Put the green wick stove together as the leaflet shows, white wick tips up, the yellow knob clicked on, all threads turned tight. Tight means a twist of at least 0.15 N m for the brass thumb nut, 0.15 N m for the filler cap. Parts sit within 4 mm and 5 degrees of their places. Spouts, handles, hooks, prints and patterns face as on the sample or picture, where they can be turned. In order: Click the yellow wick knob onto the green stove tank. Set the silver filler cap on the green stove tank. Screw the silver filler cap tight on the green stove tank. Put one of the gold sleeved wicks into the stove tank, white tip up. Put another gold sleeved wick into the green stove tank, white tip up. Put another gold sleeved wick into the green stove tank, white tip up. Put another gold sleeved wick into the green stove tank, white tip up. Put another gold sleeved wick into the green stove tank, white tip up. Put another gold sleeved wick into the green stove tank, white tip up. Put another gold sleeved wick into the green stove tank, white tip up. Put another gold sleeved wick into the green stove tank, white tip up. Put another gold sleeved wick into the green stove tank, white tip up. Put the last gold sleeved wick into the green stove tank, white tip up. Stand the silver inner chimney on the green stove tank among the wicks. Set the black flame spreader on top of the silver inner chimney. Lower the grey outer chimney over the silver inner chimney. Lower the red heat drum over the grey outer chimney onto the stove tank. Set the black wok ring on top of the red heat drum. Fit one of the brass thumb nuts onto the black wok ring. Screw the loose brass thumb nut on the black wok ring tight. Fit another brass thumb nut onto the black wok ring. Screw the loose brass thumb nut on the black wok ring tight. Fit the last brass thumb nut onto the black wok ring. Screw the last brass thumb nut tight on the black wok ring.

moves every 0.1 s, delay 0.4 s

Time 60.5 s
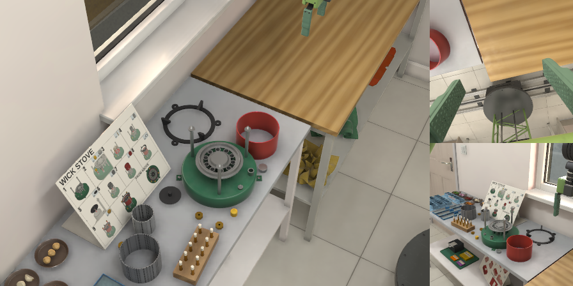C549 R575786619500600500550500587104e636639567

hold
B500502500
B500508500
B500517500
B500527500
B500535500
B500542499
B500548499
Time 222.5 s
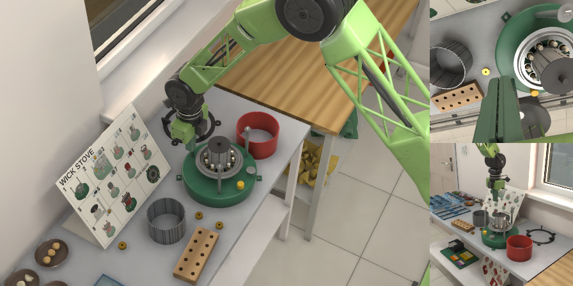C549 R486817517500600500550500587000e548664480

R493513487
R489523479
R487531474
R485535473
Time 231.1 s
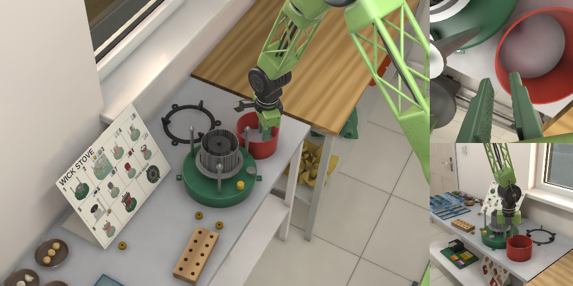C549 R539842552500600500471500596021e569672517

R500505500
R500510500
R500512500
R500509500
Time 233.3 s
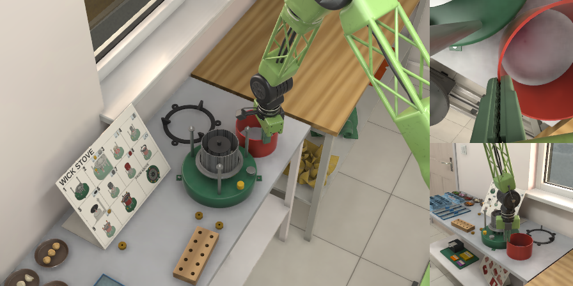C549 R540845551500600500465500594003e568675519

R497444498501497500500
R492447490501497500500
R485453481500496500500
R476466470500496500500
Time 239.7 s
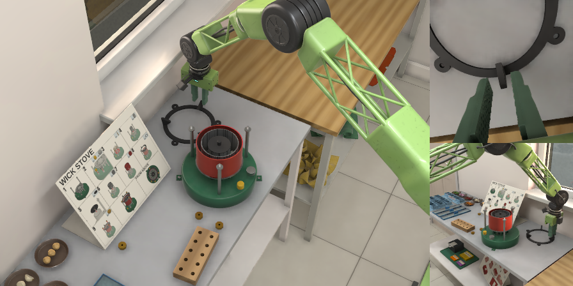C549 R490856603500600500411500546025e549719537

R500513500
R500507500
hold
R500502500501499499490
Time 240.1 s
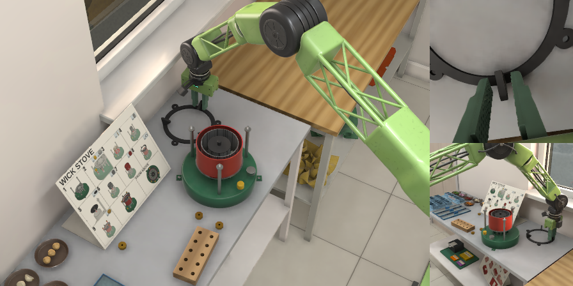C549 R490863603500600499411500546025e548723538

R500503500501499500490
R500502499500500500479
hold
hold
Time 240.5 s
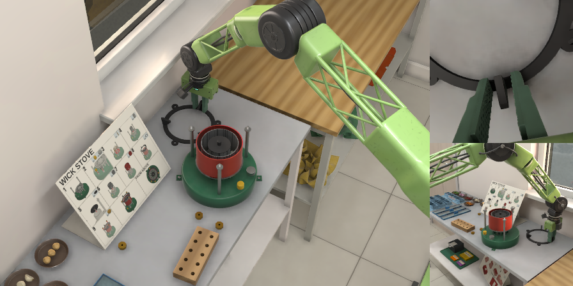C549 R490865603500600500411500546024e547726539

hold
hold
hold
R500490500500502500500
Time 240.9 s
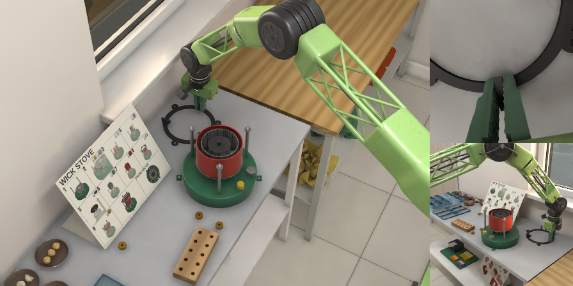C549 R490866603500600500411500545008e547726539

R500478500500506500500
R499460500499511500500
R500449500498515501500
R500442500499517501500
R502443498499518501500
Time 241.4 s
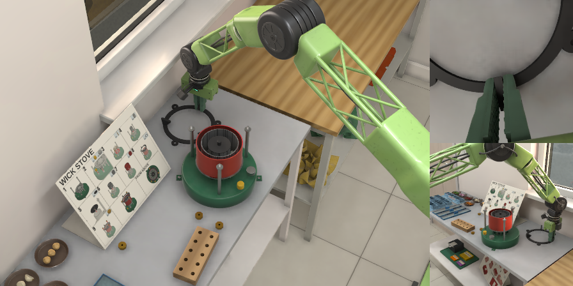C549 R490864603501600501412500547008e547723537

R503448494499518500500
R508451490499518500500
R513457483499518500500
R519465477499519501500
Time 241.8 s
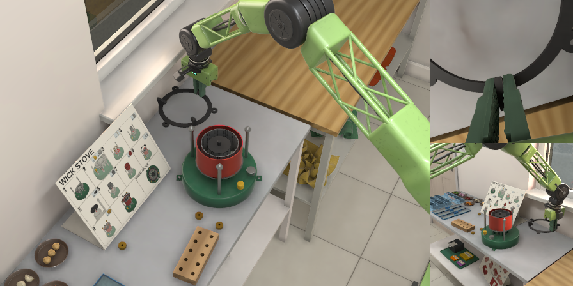C549 R490842603500600501425500566008e552708533

R524474467499519502500
R528480460499518502500
R527485454499518502500
R525488451499518501500
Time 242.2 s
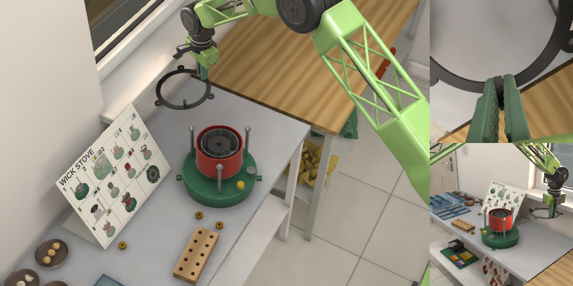C549 R493825599502600501443500582008e556697528

R521489449499518500500
R517488448499518500500
R514488447499517501500
R513488447499517501500
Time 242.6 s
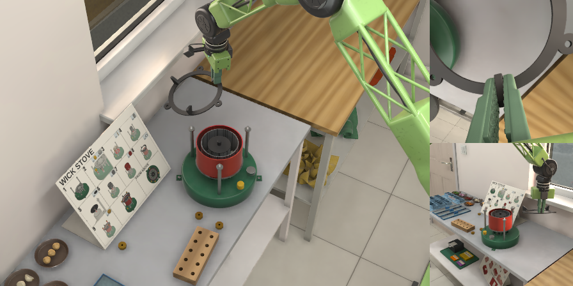C549 R504817583500600501468500595008e563678518

R511489444498516501500
R509490442498515501500
R508492443498515501500
R507496445497514501500
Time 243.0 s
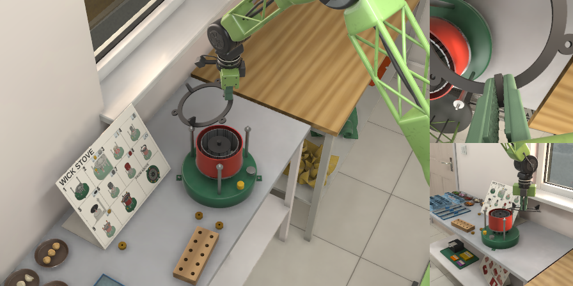C549 R513813562501600501496499600009e567664505

R505503452497514501500
R506510461498515501500
R505516474498512501500
R502517486498508501500
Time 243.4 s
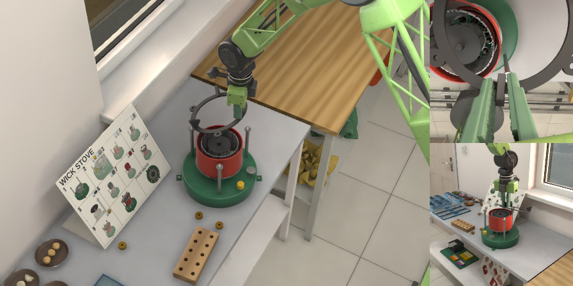C549 R519808540501600502525498597015e571653492

R500512494
R499506497
hold
hold
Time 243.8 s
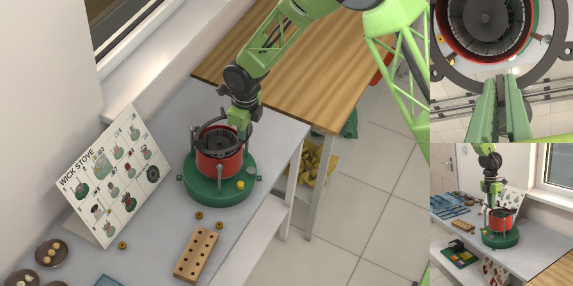C549 R522811523500600502547498588010e569650484

hold
R501500499
R504498498
R506496498
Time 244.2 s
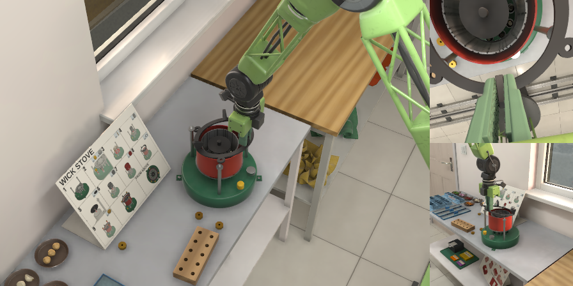C549 R522814522499600501552499586009e568651485

R506494499
R503490499
R500489500
R499492501
R500496501501501501500
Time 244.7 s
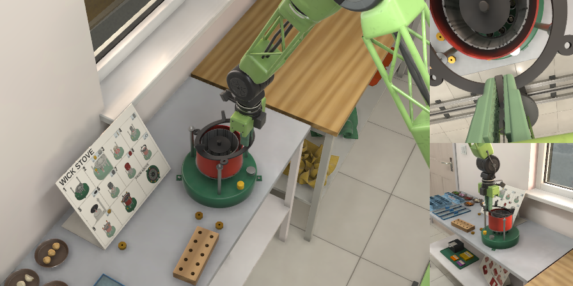C549 R524814521500600500549500587008e569650485

hold
R500498500501500502500
R499499500
hold
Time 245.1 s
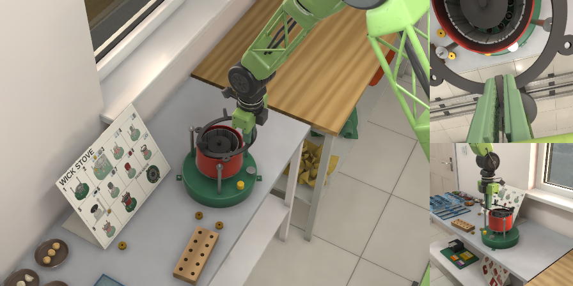C549 R525810521501600499549500587008e571648484

hold
hold
R498501501503500505500
R496503502506500509500
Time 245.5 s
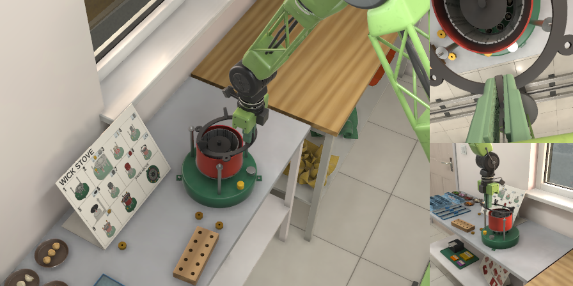C549 R525810521500600500549500587008e572648483

R494505502507500511500
R491508503507499511500
R491509503506499510500
R493507504505500508500
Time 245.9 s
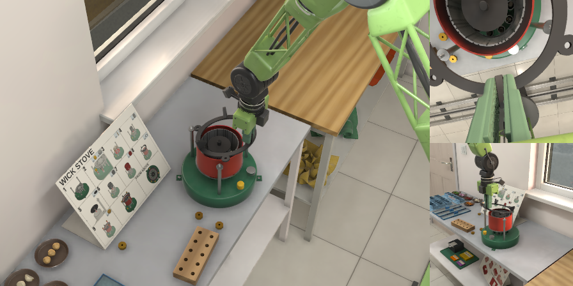C549 R524811521496600502550500587008e572648483

R497503503503500505500
R499501502
hold
hold
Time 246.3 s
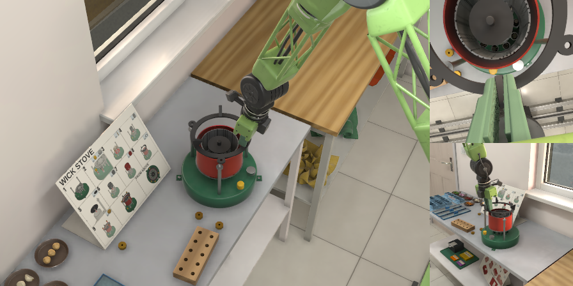C549 R521815522482598511549500587008e572648484

hold
hold
R498497500
hold
R498496500
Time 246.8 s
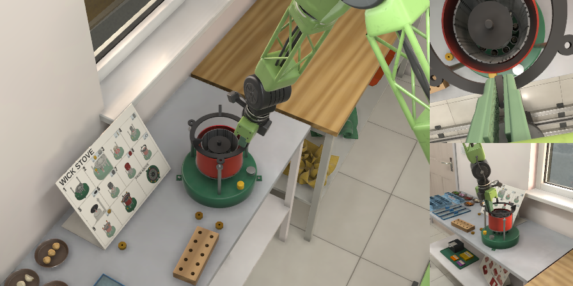C549 R521816523479597512549500587008e571649485

R498497500
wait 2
R499501500
R499505501501501501500
R499507501
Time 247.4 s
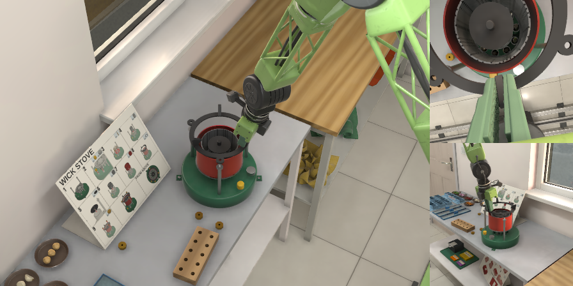C549 R520815523479597512549500587008e571649485

R499505500
R499504500
R499503500
R499503500
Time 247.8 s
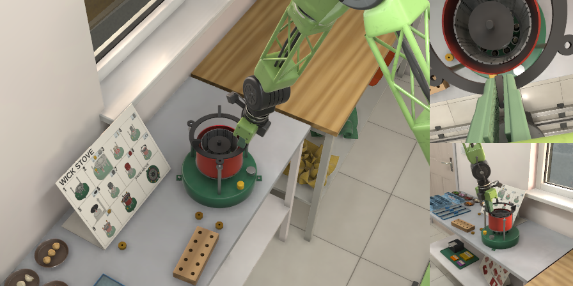C549 R520817523479597512549499587008e570650485

R499502500
hold
R498498501
hold
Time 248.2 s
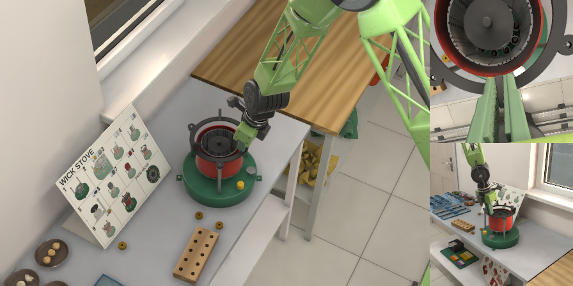C549 R520820523480597512550499587008e568652487

hold
R499498500500500500511
hold
R499498501
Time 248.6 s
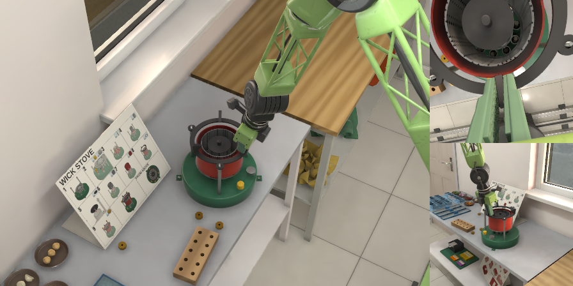C549 R520822523479597512550499587008e567653488

hold
R500499500
R500491500
R499481499500499500500
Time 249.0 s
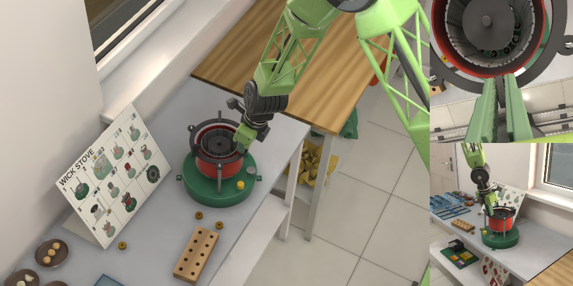C549 R520822523479597512549500587015e567653488

R497474494502495500500
R493475487503488499519
R487486472503480497500
R480499460504473496500
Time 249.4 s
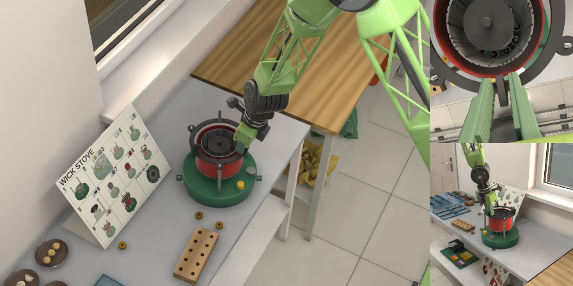C549 R520820523479597512549500587019e568652487

R477510452504470495500
R479516453503470495500
R481525457502470494500
R483533463502470493500
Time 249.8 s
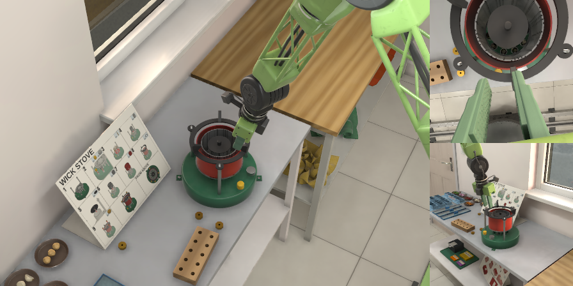C549 R517811517479597512534496594034e572646479

R488542472501471493500
R493547480500473492500
R497551489499476492500
R500553494499479493500
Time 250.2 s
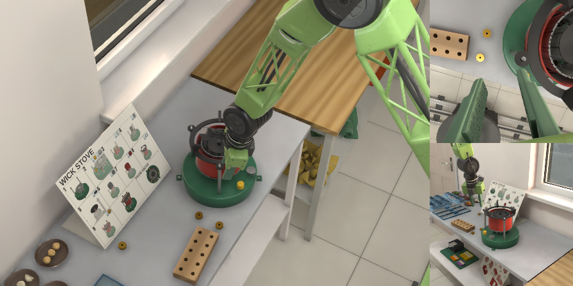C549 R508818497482598508490490599038e560650470

R502552498499481494500
R502548499499482494500
R502537499499486495500
R501525500499491497500
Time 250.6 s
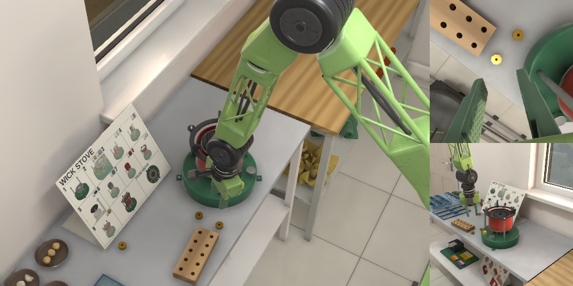C549 R505837488491600503451493587038e543664471

R500512500499495499500
R500504500
hold
hold
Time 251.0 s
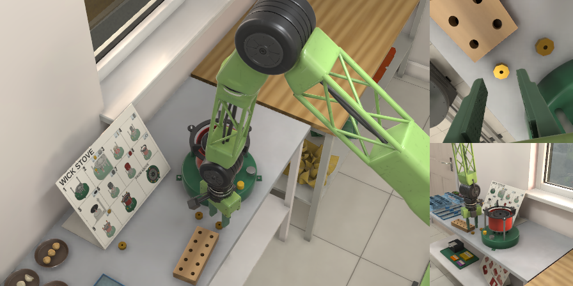C549 R506857487500600500430499571038e529681476

hold
hold
R501500500
R502501500
